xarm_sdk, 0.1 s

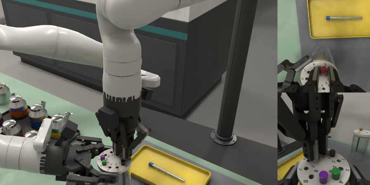R 417 -142 947, -49 85 -17, 87 50 0, 74. L 395 -127 986, 3 -2 -100, 11 99 -1, 17. Camera 828 158 1431, -75 -42 -51, -49 87 0
right.set_servo_cartesian([416.6, -142.2, 947.1, 179.2, -80.3, 120.9])
right.set_gripper_position(735)
left.set_servo_cartesian([395.1, -127.4, 985.5, -179.3, 1.7, 173.8])
left.set_gripper_position(167)

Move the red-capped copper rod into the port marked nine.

right.set_servo_cartesian([416.3, -142.4, 944.9, 179.4, -80.0, 120.7])
right.set_gripper_position(550)
left.set_servo_cartesian([395.1, -127.4, 993.5, -179.4, 1.6, 173.9])
